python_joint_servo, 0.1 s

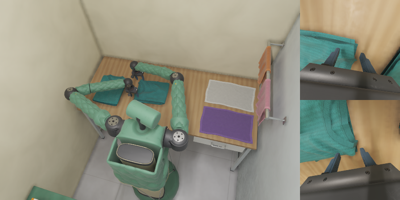R joints 91 -9 -106 65 -85 84 -106, 783 310 883, 0 -15 -99, 1 99 -15, 61. L joints 83 70 -98 129 83 -73 59, 571 305 885, 0 -16 -99, 1 99 -16, 63. Torso joints 668. Base. Camera -510 -339 2698, 49 22 -84, 27 -96 -10
right.servo_j([1.587, -0.166, -1.851, 1.132, -1.485, 1.461, -1.847])
right.gripper.move(0.061)
left.servo_j([1.450, 1.225, -1.704, 2.257, 1.454, -1.275, 1.022])
left.gripper.move(0.063)
torso.move(0.668)
base.move(0.000, 0.000, 0.000)

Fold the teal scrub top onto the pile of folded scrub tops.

right.servo_j([1.567, -0.171, -1.865, 1.117, -1.498, 1.448, -1.852])
left.servo_j([1.441, 1.212, -1.737, 2.242, 1.426, -1.243, 1.025])
